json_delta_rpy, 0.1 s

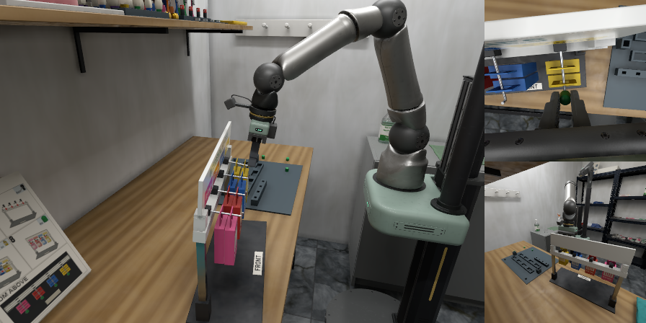R 483 296 246, 16 3 -99, 17 -99 0, 15. Base. Camera 302 1076 573, 24 -89 -38, -96 -27 1

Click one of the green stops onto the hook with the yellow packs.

{"arm": {"position": {"x": 0.0, "y": 0.4, "z": -1.6}, "rotation": {"roll": -0.1, "pitch": -0.3, "yaw": 0.0}, "grip": 0.00}}
